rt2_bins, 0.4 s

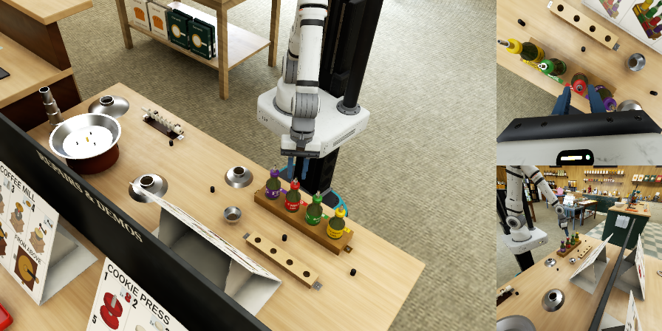R 356 294 186, 19 18 -97, 71 -70 1, 31. Camera 1032 822 1086, -47 -52 -72, -76 66 2

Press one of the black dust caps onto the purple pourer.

0 148 94 150 128 128 103 184
